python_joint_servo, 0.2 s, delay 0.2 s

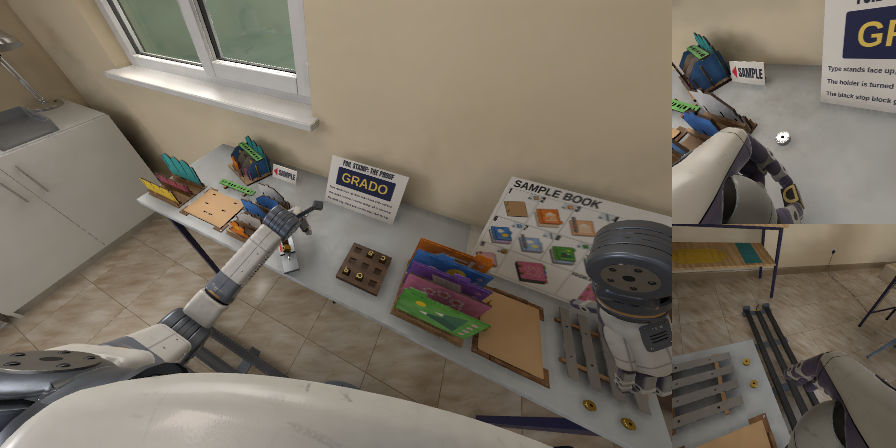R joints -22 119 4 139 -90 93 34, 298 -431 1007, 30 -27 -92, -86 -49 -14, 96, tips 15 -12 123, 21 106 124, 4 106 125, -13 107 122, -28 104 102. L joints 18 23 -26 101 6 -72 66, 593 192 816, 17 -29 -94, -86 -50 0, 7, tips 16 -31 124, 17 -61 125, 7 -45 62, -10 -43 56, -22 -42 51. Torso joints 720. Base. Head 10 50. Camera 126 13 1427, 63 11 -77, 17 -99 0
right.servo_j([-0.377, 2.071, 0.072, 2.419, -1.567, 1.618, 0.601])
right.gripper.move(0.096)
right.move_thumb(0.015, -0.012, 0.123)
right.move_index(0.021, 0.106, 0.124)
right.move_middle(0.004, 0.106, 0.125)
right.move_ring(-0.013, 0.107, 0.122)
right.move_little(-0.028, 0.104, 0.102)
left.servo_j([0.308, 0.403, -0.445, 1.757, 0.100, -1.248, 1.154])
left.gripper.move(0.007)
left.move_thumb(0.016, -0.031, 0.124)
left.move_index(0.017, -0.061, 0.125)
left.move_middle(0.007, -0.045, 0.062)
left.move_ring(-0.010, -0.043, 0.056)
left.move_little(-0.022, -0.042, 0.051)
torso.move(0.720)
base.move(0.000, 0.000, 0.000)
head.move(0.166, 0.874)

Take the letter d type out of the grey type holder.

right.servo_j([-0.377, 2.071, 0.071, 2.420, -1.568, 1.618, 0.601])
left.servo_j([0.297, 0.418, -0.474, 1.695, 0.120, -1.150, 1.139])
left.gripper.move(0.000)
left.move_thumb(0.019, -0.046, 0.120)
left.move_index(0.018, -0.046, 0.120)
left.move_ring(-0.010, -0.042, 0.057)
left.move_little(-0.021, -0.042, 0.051)
head.move(0.164, 0.875)
